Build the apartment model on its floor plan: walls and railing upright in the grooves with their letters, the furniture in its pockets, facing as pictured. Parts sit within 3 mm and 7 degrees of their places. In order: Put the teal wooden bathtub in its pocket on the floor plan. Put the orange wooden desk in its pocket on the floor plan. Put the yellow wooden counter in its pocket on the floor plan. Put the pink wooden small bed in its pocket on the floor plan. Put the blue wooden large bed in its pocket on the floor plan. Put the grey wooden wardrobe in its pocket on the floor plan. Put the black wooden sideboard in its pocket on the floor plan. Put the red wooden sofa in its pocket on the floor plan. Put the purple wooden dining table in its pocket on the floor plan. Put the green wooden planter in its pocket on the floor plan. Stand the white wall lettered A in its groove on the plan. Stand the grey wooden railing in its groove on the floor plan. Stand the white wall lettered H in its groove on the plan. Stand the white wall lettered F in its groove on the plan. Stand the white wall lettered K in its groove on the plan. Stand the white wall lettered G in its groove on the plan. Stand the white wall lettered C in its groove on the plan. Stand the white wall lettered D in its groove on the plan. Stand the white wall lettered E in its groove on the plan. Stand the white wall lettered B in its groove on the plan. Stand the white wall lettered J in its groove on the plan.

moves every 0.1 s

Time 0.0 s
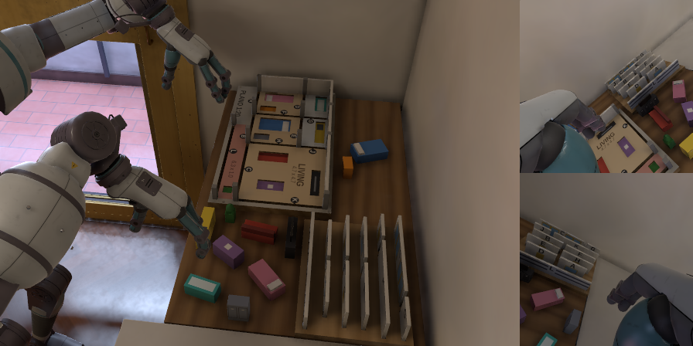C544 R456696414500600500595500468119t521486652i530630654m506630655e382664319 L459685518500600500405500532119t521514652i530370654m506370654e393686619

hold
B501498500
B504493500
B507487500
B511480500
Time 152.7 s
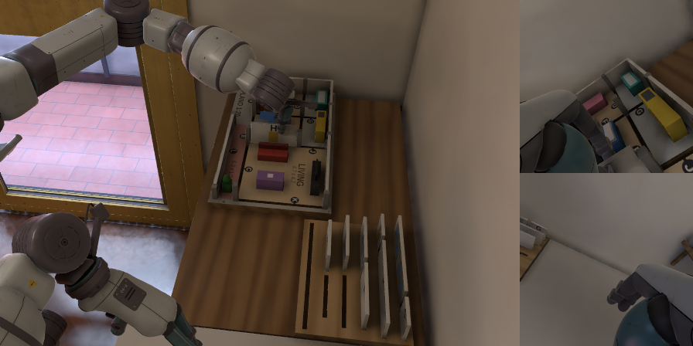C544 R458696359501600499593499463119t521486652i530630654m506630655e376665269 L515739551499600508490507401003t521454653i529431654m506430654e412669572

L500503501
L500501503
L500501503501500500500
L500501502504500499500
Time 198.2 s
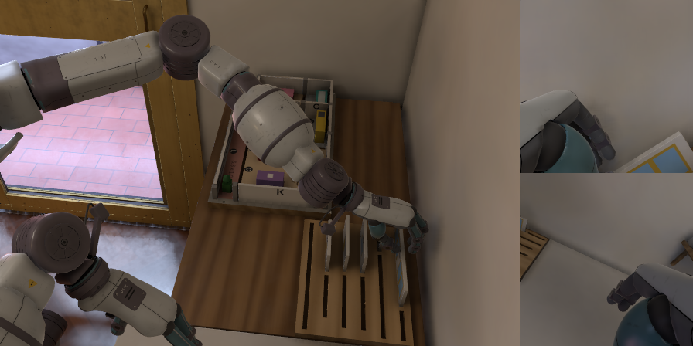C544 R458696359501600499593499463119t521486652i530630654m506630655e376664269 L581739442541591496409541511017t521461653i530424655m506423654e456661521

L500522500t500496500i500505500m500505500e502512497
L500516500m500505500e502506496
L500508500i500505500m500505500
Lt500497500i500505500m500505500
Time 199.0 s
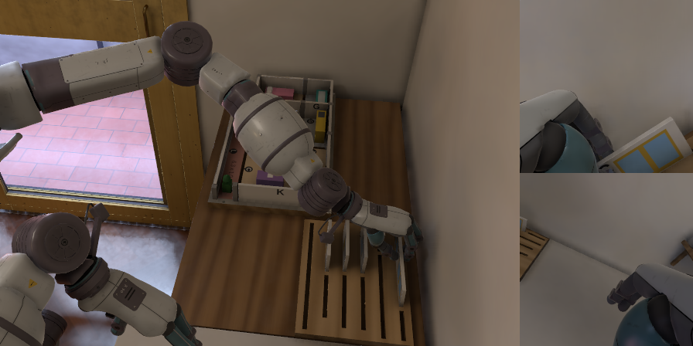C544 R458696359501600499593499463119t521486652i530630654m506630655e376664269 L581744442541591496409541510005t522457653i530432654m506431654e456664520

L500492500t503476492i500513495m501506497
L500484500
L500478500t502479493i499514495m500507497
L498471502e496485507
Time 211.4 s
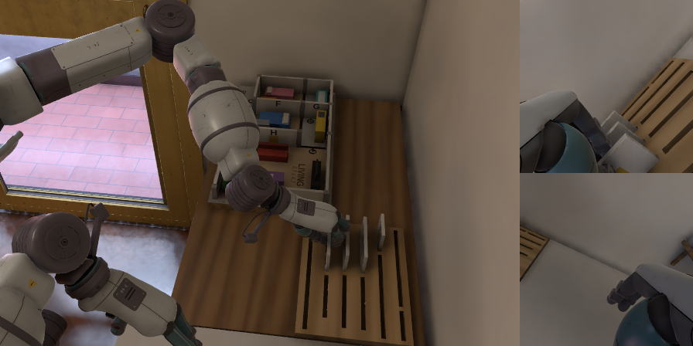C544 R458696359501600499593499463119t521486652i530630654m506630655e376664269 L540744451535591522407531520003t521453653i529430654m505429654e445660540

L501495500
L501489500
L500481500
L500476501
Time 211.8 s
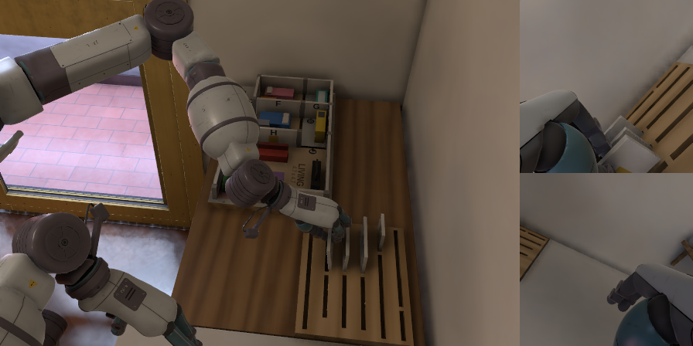C544 R458696358501600499593499463119t521486652i530630654m506630655e376664269 L540739451535591522407531520003t521453653i529430654m506430654e444659541

L500470507e491488510
L500464516e486486516
L499465531500499501500e478490526
L497471544e471494533
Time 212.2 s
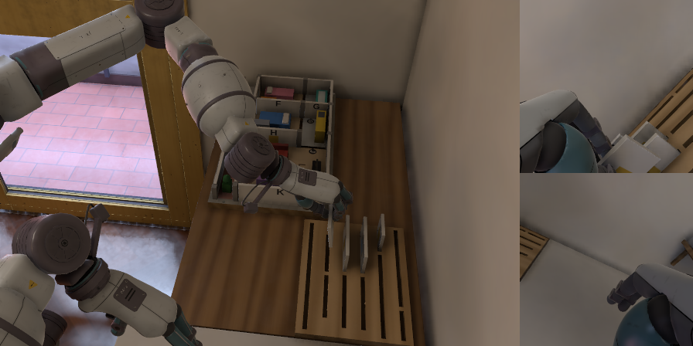C544 R458696358501600500593499463119t521486652i530630654m506630655e376664269 L540725459535591522407531519003t521453653i529430654m506430654e439655547

L498480554500500502500
L498486558499500502500
L498492559
L498494559500499502500e463509532
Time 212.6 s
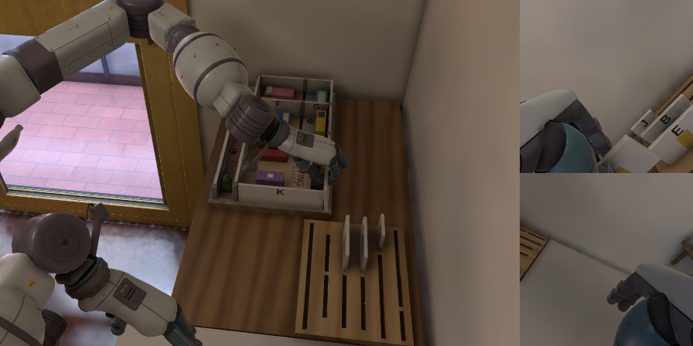C544 R458696359501600500593499463119t521486652i530630654m506630655e376664269 L538720482533592521406529519003t521453653i529430654m506430654e424657562

L498496559500499502500e464509529
L498496559500499502500e464511527
L498497560
L497499559500500502500
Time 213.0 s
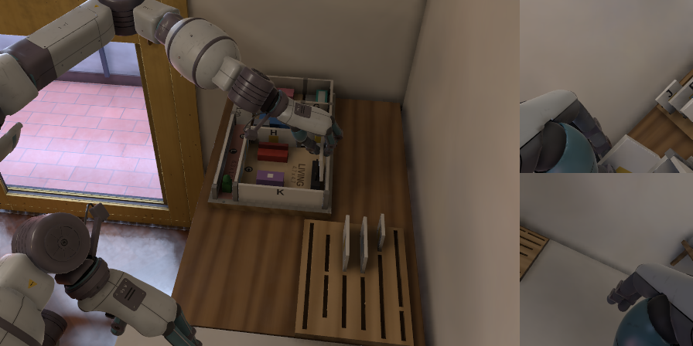C544 R458696358501600500593499463119t521486652i530630654m506630655e376664269 L537719506530593521405527518003t521453653i529430654m506430654e410661573

L498498559499499502500
L498497559499499502500
L498498560
L498497560500500501500
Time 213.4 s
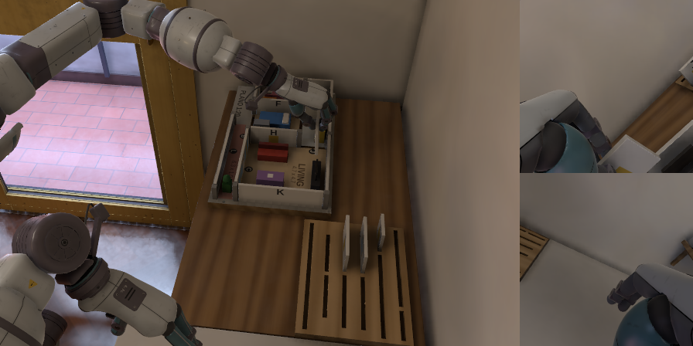C544 R458696358501600500593499463119t521486652i530630654m506630655e376664269 L536718530528594521405525517003t521453653i529430654m506430654e397667580

L498497560500499502500
L498497559
L498497559
L498497559500500501500
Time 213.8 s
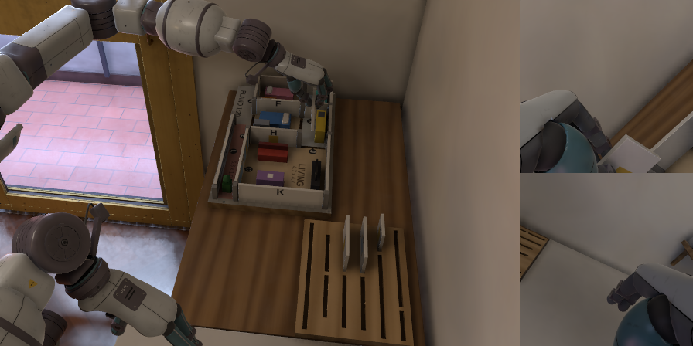C544 R458696358501600500593499463119t521486652i530630654m506630655e376664269 L535717554526594520404523517003t521453653i529430654m506430654e388671584

L497497559500499502500
L498498559500499502500
L498499560500499502500e491506501
L498501559
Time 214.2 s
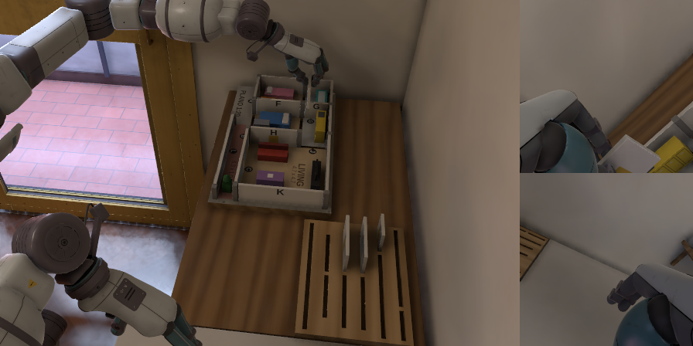C544 R458696358501600500593499463119t521486652i530630654m506630655e376664269 L534717578523595520403520516003t521453653i529430654m506430654e384673585

L498503556500500501500
L498507551500499502500
L499510538
L499512522
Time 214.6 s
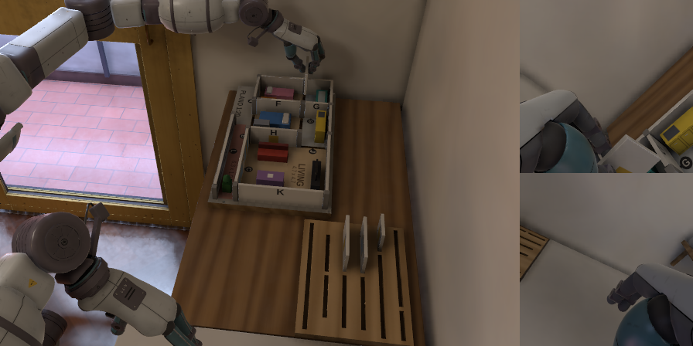C544 R458696359501600499593499463119t521486652i530630654m506630655e376664269 L533720596521596519403518515003t521453653i529430654m506430654e384673585

L499509509501500500500
hold
hold
hold
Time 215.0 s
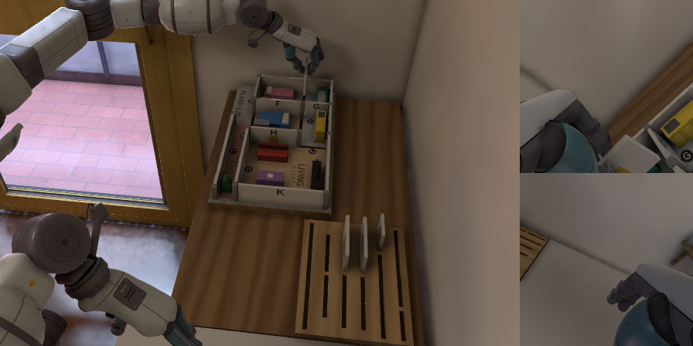C544 R458696358501600499593499463119t521486652i530630654m506630655e376664269 L533721598521596520403518515003t521453653i529430654m506430654e383673585

hold
hold
hold
L500501500
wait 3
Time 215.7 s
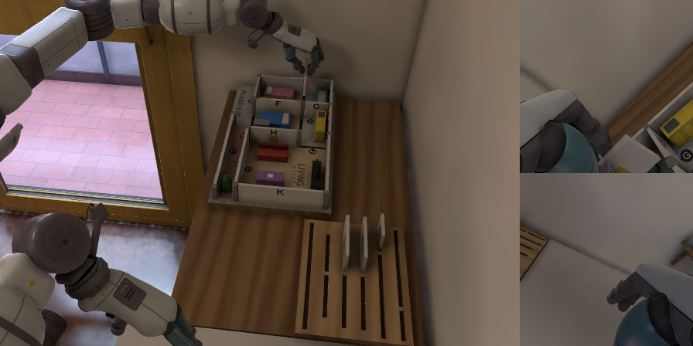C544 R458696359501600499593499463119t521486652i530630654m506630655e376664269 L533722598521596520403518515003t521453653i529430654m506430654e383673585

L499504500500501500500
L498508501500502500500
L498510501
L500508501
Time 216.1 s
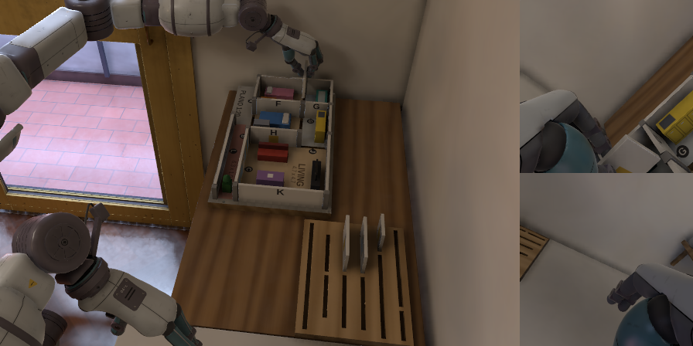C544 R458696359501600499593499463119t521486652i530630654m506630655e376664269 L532725598521596520403518517003t521453653i529430654m506430654e383673586

L501505502
L501503503
L500505502501500501500
L500508499502500501500
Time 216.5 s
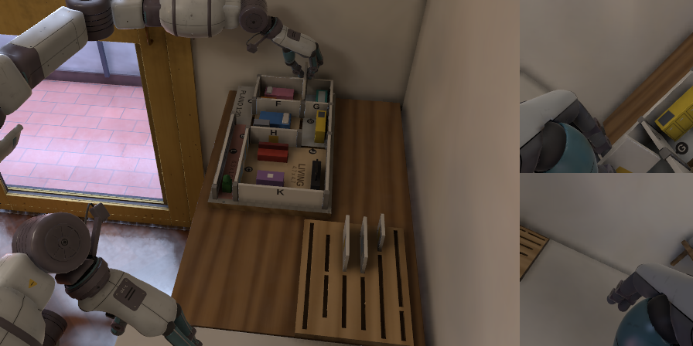C544 R458696359501600499593499463119t521486652i530630654m506630655e376664269 L533727599521596521403517517003t521453653i529430654m506430654e384673585

L501513497503500503500
L502518497503500505500
L503521498503500507500
L503522498503500507500
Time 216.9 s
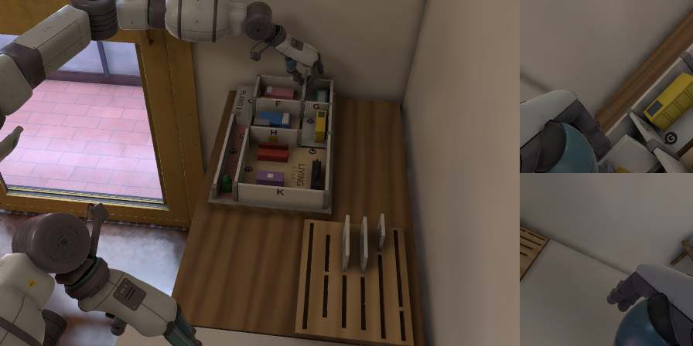C544 R458696359501600499593499463119t521486652i530630654m506630655e376664269 L533734598514596524402510518003t521453653i529430654m506430654e387672584

L503519498502500506500
L502515500501500505500
L502508500
hold
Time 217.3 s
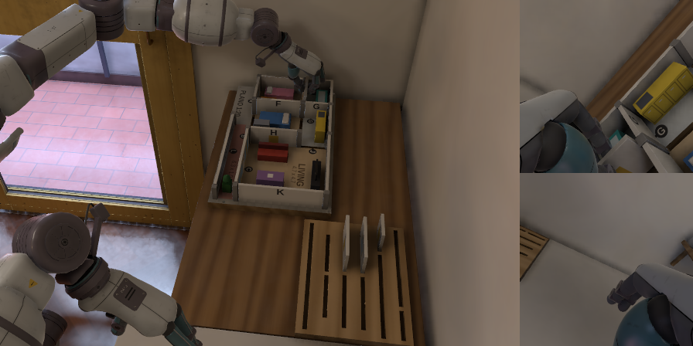C544 R458696359501600499593499463119t521486652i530630654m506630655e376664269 L534739598509596525402504518003t521453653i529430654m506430654e393670582

hold
hold
L500501500
L500503499501500501500
L500505499
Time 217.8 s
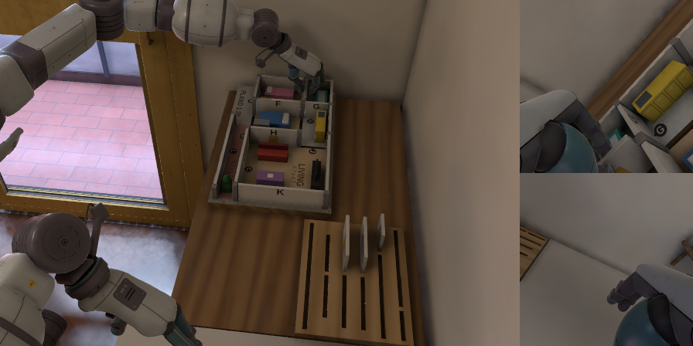C544 R458696359501600499593499463119t521486652i530630654m506630655e376664269 L534740597508596526402503518003t521453653i529430654m506430654e393670582

L501504499t502479492
L501503500
L503501500
L503502500500500498500
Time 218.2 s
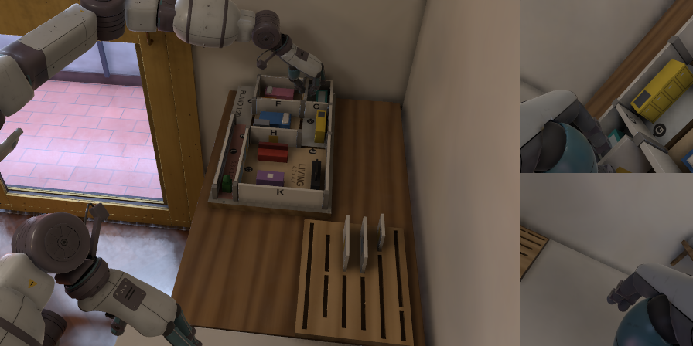C544 R458696358501600499593499463119t521486652i530630654m506630655e376664269 L535741597508596526402503518003t521453653i529430654m506430654e394670582

L502502500499500495500
L498501500499500493500
L494500500499500491500
L493501501499500491500
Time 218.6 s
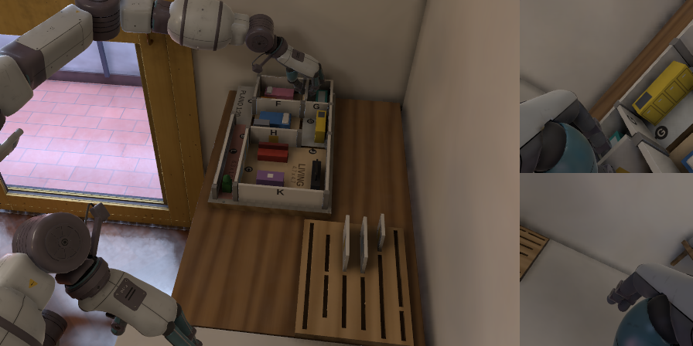C544 R458696359501600499593499463119t521486652i530630654m506630655e376664269 L534741597517595526402513518003t520453653i529430654m505429654e390671583

L494503501499501493500
L496504500499501496500
L498505500e496505500
L499505500
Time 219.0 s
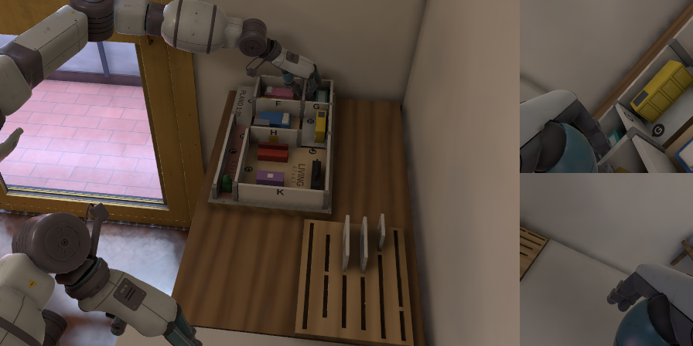C544 R458696358501600499593499463119t521486652i530630654m506630655e376664269 L533743597522594524403518518003t520453653i529430654m505430654e385673585

L500502500500500501500
hold
hold
hold
Lt502488496i501508497m500504498
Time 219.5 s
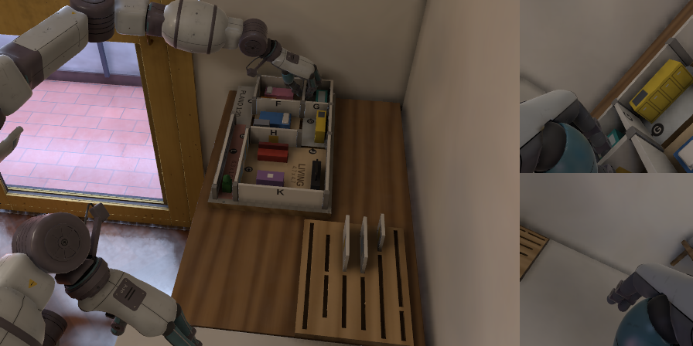C544 R458696358501600499593499463119t521486652i530630654m506630655e376664269 L533743597521595524403517518003t520453653i529430654m505430654e385673585

L499502501t500499500i500501500m500501500
Lt500501500i500499500m500499500
L500501500
L500500500t500500499i500499500m500499500
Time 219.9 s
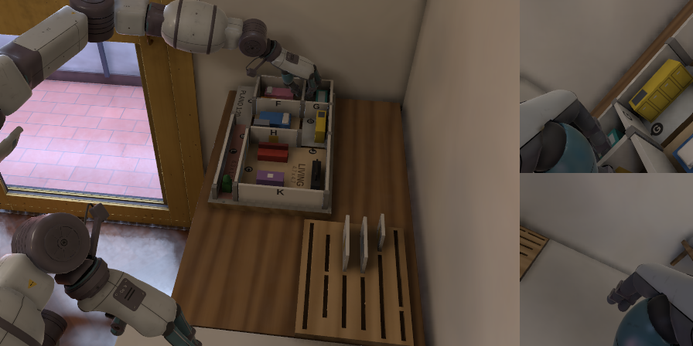C544 R458696358501600499593499463119t521486652i530630654m506630655e376664269 L532743597521595524403517518006t520455653i529428654m505428654e385673585

L501497500t500501500m500499500
L500490500t500504500i499496500m500495500
L501481497i500497500m500498500
L501472489t501504500i500496500m500497500
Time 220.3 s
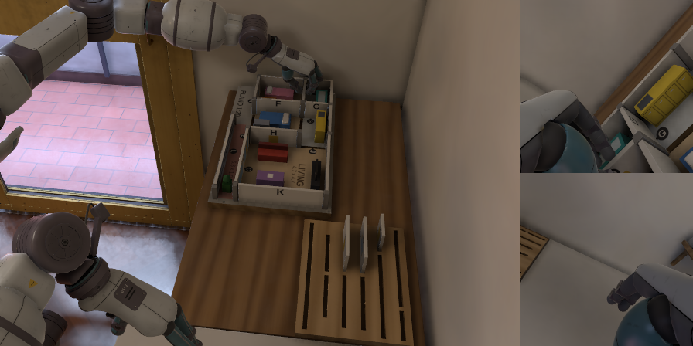C544 R458696359501600499593499463119t521486652i530630654m506630655e376664269 L533738597521595525403517518013t520458653i529425654m505425654e384673585

L503468478499500499500i501498500
L505472463498500499500
L506480452497500499500
L507487445497500499500
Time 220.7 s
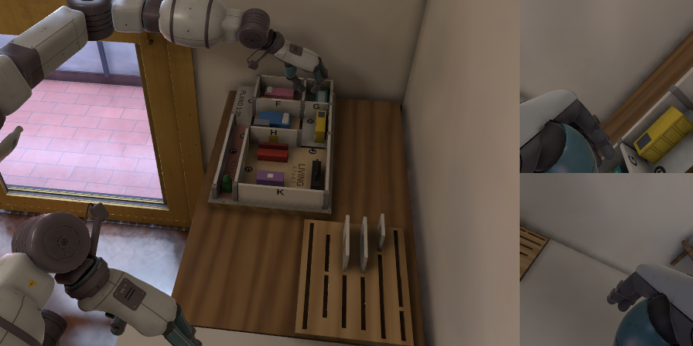C544 R458696358501600499593499463119t521486652i530630654m506630655e376664269 L534728581523595522403519518016t521460653i530423654m505424654e384673585

L507493444497500499500t500501500
L507498443496500499500
L506501444496500499500
L506502444496500499500
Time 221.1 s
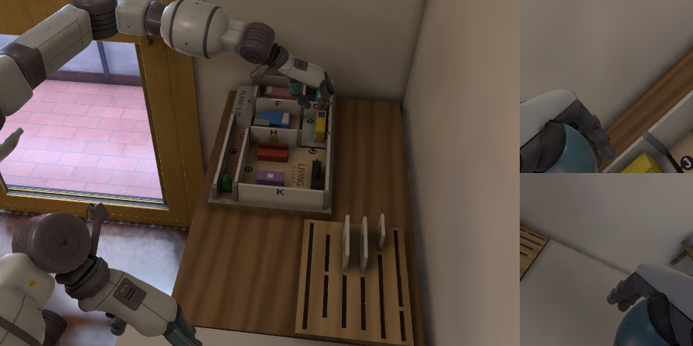C544 R458696359501600499593499463119t521486652i530630654m506630655e376664269 L537727559524595517404521516017t521461653i530423654m505424654e388671584

L507502444496500499500
L507502443496500499500
L507502443497501499500
Re501500500 L506502443497501498500e523491490
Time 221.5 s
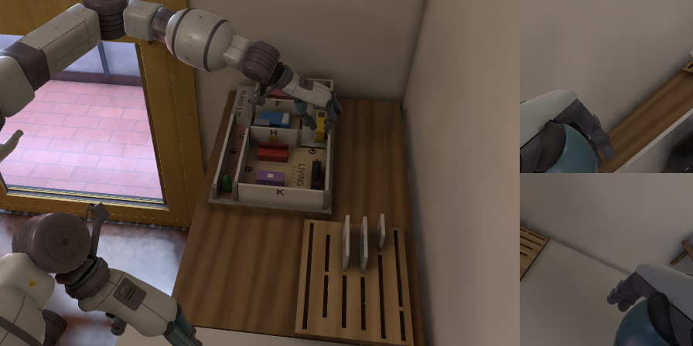C544 R458696358501600499593499463119t521486652i530630654m506630655e376664269 L540728536526596513404524516017t521461653i530423654m505424654e396669581

L506502444497500498500
L507501444496500498500
L506504443
Re500499500 L506503443497500499500e529491483
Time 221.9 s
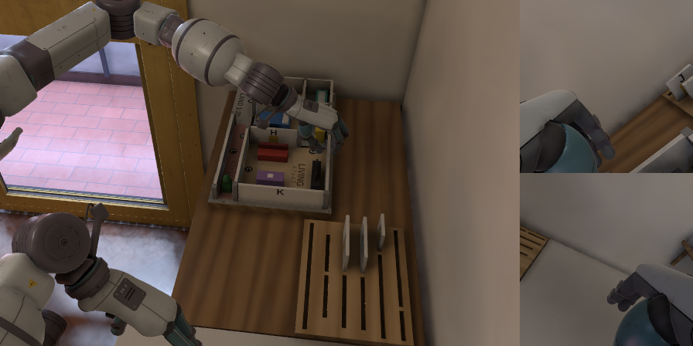C544 R458696359501600499593499463119t521486652i530630654m506630655e376664269 L543729513528596509405526515017t521461653i530423654m505424654e406666575

L507501443496500499500e529490481
L507501445496500499500e529491481
L506502444497500499500e531493478
L507502443497500498500e531492476
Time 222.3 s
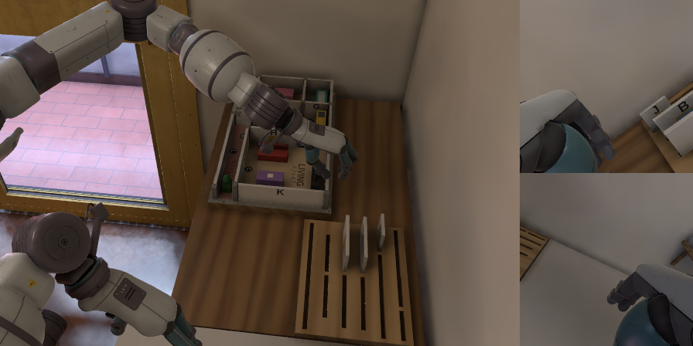C544 R458696359501600499593499463119t521486652i530630654m506630655e376664269 L546729490529596505405529513017t521461653i530423654m505424654e418662567

L507503443497500498500
L507503444497501498500
L506504444497501499500
L506505448496500499500e529498471
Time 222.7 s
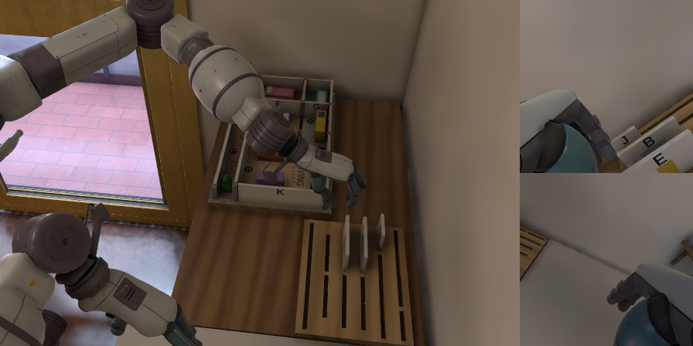C544 R458696359501600499593499463119t521486652i530630654m506630655e376664269 L549731467531595500406531512017t521461653i530423654m505424654e431661557

L506506452e525498473
L504507464498500499500e520499477
L502508476499500499500
L501505489499500499500
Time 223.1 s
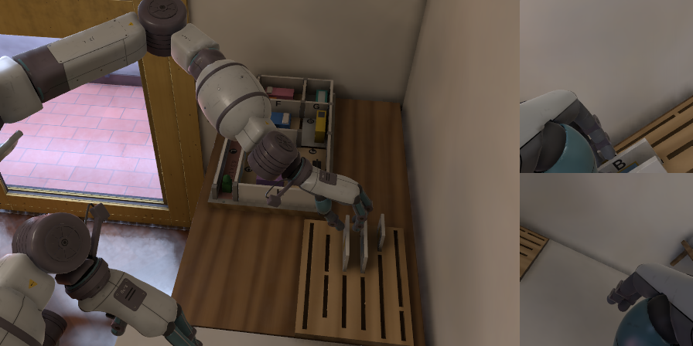C544 R458696358501600499593499463119t521486652i530630654m506630655e376664269 L550733453532595498406532511017t521461653i530423654m505424654e439660547

hold
hold
hold
hold
L500505500
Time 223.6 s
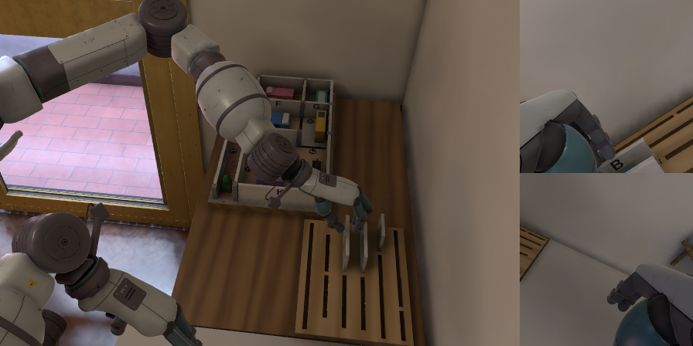C544 R458696359501600499593499463119t521486652i530630654m506630655e376664269 L550734453532595498406532511017t521461653i530423654m505424654e440661547

L500511500499500499500
L500517501
L501520501t500499500i500501500m500501500
L501517500t500496500i500504500m500504500
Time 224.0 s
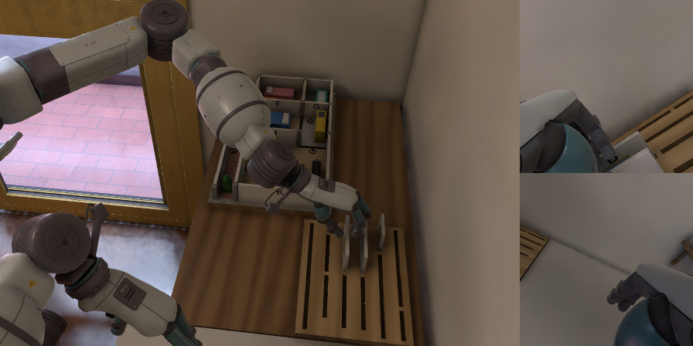C544 R458696359501600499593499463119t521486652i530630654m506630655e376664269 L551739453533594497406533511017t521461653i530424654m505424654e440664546

L500514500
Lt500496500i500504500m500505500
L499503500t500496500i500504500m500505500
Li500504500m500505500
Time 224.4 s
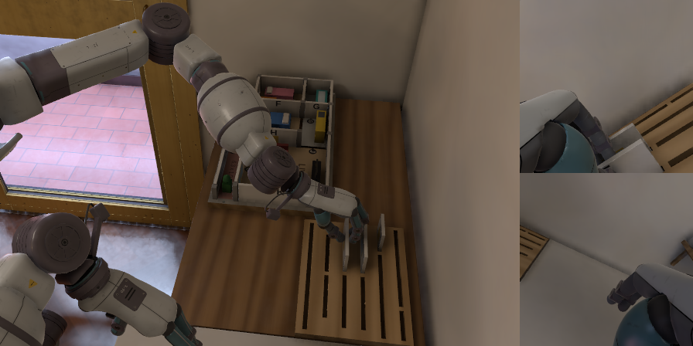C544 R458696358501600499593499463119t521486652i530630654m506630655e376664269 L551743453533594497406533511007t521457653i530428655m505429654e441666546

Lt500501500i500505500m501500500
Lt501496499i500502499m501502499
L500498500t502487496i500506497m501504498
L500493500t503478492i500511495m500507497e500494500
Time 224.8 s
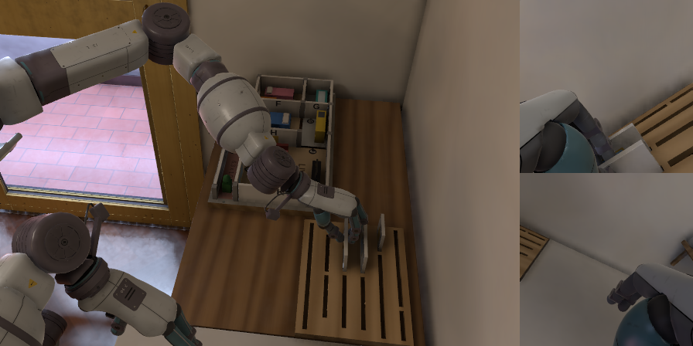C544 R458696358501600499593499463119t521486652i530630654m506630655e376664269 L551743453533594497406533511005t521456653i530431654m506430654e441665546

L500485500t503477492i500513495m500508497
L500479500t502478492m500508496
L500472506i499513495
L498467515500500501500e488486514
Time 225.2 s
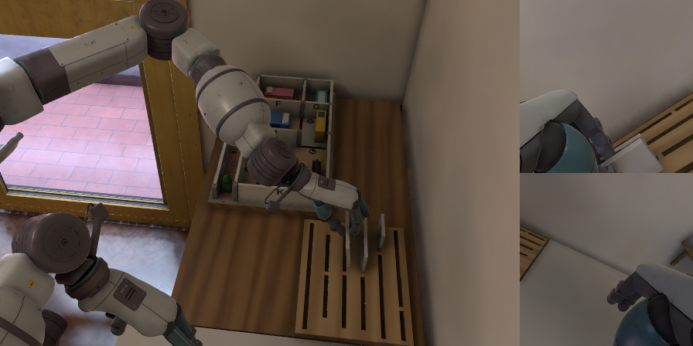C544 R458696358501600500593499463119t521486652i530630654m506630655e376664269 L550735454533594497406533511003t522454653i530431654m506431654e439662547

L495466529e479487521
L492469542500500502500e471492530
L490478552500500503500e466498533
L490486556e464503534
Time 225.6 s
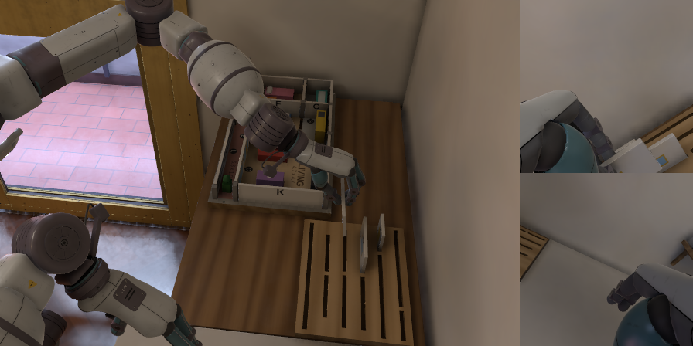C544 R458696358501600500593499463119t521486652i530630654m506630655e376664269 L547723469531595497406531511003t522454653i530431654m505432654e429659558

L490491557499501502500e462504532
L490494558499500502500
L489497559500500503500
L490497559500500503500
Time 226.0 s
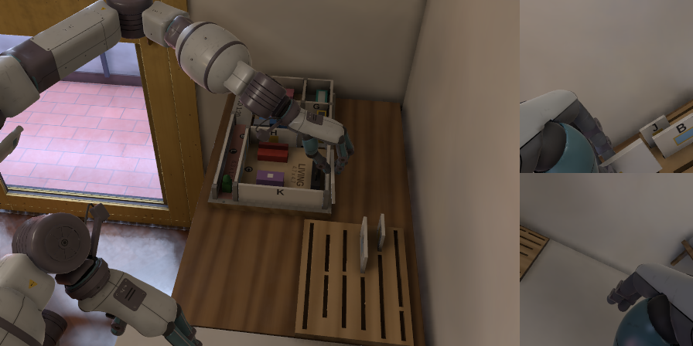C544 R458696358501600500593499463119t521486652i530630654m506630655e376664269 L543721492528596496405529511003t522454653i530431654m505432654e414662570

L490497559500500503500
L490498558
L489498558500500502500
L490497559499500502500
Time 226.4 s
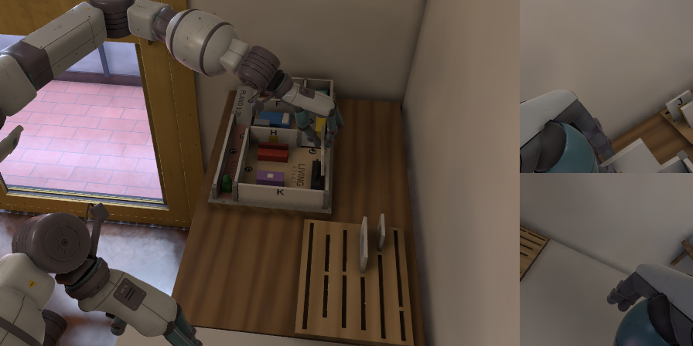C544 R458696359501600500593499463119t521486652i530630654m506630655e376664269 L539720516525597496404526511003t522454653i530431654m505432654e400667579

L490497558499500503500
L490498559500499503500
L489498558500500503500
L489498559500500502500
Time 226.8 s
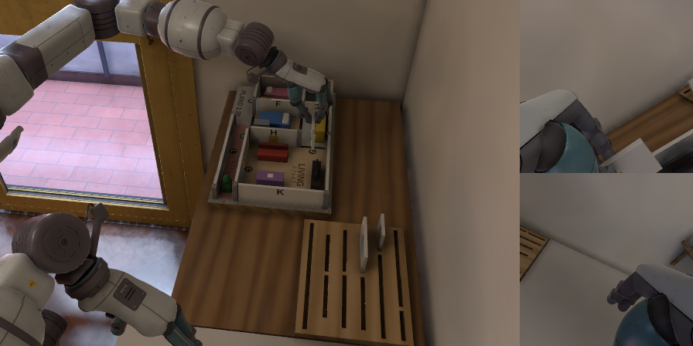C544 R458696359501600500593499463119t521486652i530630654m506630655e376664269 L534719539522597495403522511003t522454653i530431654m505432654e389671584

L490499557500500502500e479510506
L491501555500499502500e484510504
L492504545500500502500
L495505532
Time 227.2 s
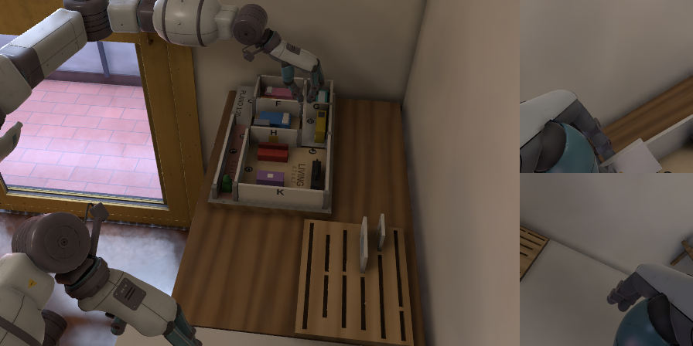C544 R458696359501600499593499463119t521486652i530630654m506630655e376664269 L530719561520598494403520511003t522454653i530431654m505432654e382674586

L496507518
L499503507
hold
hold
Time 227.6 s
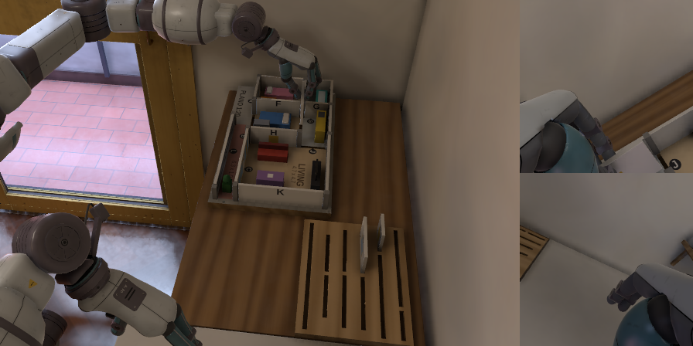C544 R458696358501600499593499463119t521486652i530630654m506630655e376664269 L529721565519598494403519511003t522454653i530431654m505432654e381675586

hold
L501503500501501502500
L501507500501503503500
L501508500
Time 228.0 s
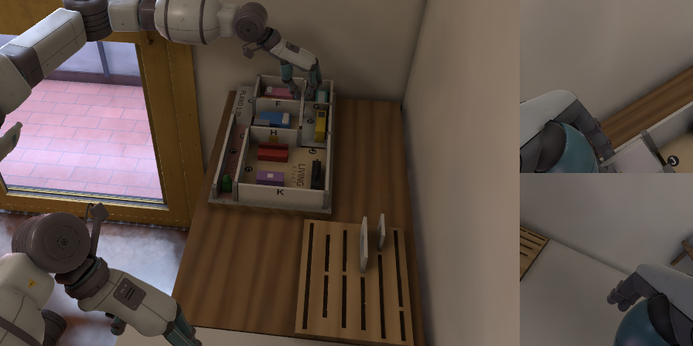C544 R458696359501600499593499463119t521486652i530630654m506630655e376664269 L529723565516599495402517514003t522454653i530431654m505432654e382674586

L500508500
L500505502
L500504503
L500504502501500501500
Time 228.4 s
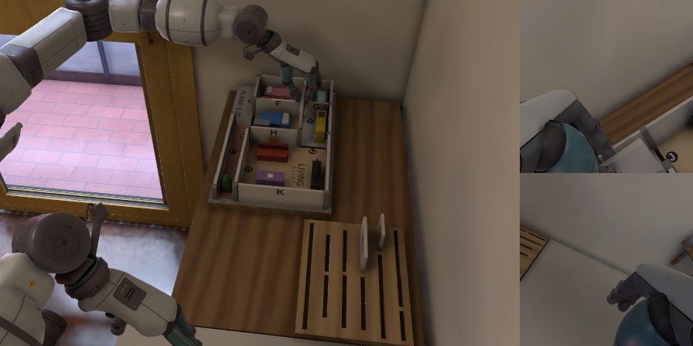C544 R458696359501600499593499463119t521486652i530630654m506630655e376664269 L529725566516599495402517514003t522454653i530431654m505432654e382674586

L501508499
L502513498502500503500t501478492m501506498
L502518497503500505500
L503520497503500506500
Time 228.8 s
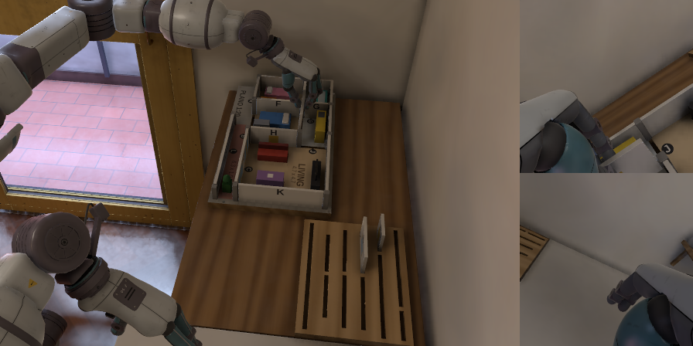C544 R458696359501600499593499463119t521486652i530630654m506630655e376664269 L530730565511599498402511515003t521454653i530431654m506431654e385673585

L503522497503500507500
L504519499502500506500
L503516499501500505500
L501509500501500503500
